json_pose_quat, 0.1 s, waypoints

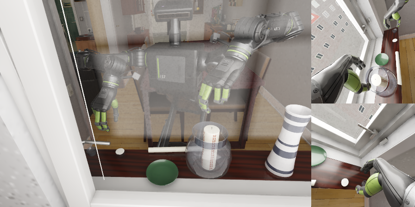R 548 -69 153, 0 0 -100, 100 0 0, 46, tips 15 17 124, 24 77 125, 6 78 125, -10 40 66, -22 39 59. L 481 292 266, -1 0 -100, -87 50 1, 51, tips 15 -14 125, 24 -80 126, 7 -80 126, -10 -40 66, -21 -39 59. Camera 984 357 544, -78 -41 -48, -43 90 -7
{"right": {"position": [0.548, -0.069, 0.153], "rotation": [0.000, 0.707, 0.707, -0.003], "gripper": 0.046, "thumb": [0.015, 0.017, 0.124], "index": [0.024, 0.077, 0.125], "middle": [0.006, 0.078, 0.125], "ring": [-0.010, 0.040, 0.066], "little": [-0.022, 0.039, 0.059]}, "left": {"position": [0.481, 0.292, 0.266], "rotation": [0.002, 0.500, -0.866, -0.004], "gripper": 0.051, "thumb": [0.015, -0.014, 0.125], "index": [0.024, -0.080, 0.126], "middle": [0.007, -0.080, 0.126], "ring": [-0.010, -0.040, 0.066], "little": [-0.021, -0.039, 0.059]}}

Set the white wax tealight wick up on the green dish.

{"right": {"position": [0.551, -0.057, 0.102], "rotation": [0.000, 0.707, 0.707, -0.001], "gripper": 0.048, "thumb": [0.015, 0.015, 0.124], "index": [0.024, 0.078, 0.125], "middle": [0.006, 0.078, 0.126], "ring": [-0.010, 0.040, 0.067], "little": [-0.021, 0.039, 0.059]}, "left": {"position": [0.481, 0.292, 0.265], "rotation": [0.005, 0.501, -0.866, -0.001], "gripper": 0.050, "thumb": [0.015, -0.015, 0.125], "index": [0.024, -0.081, 0.126]}}
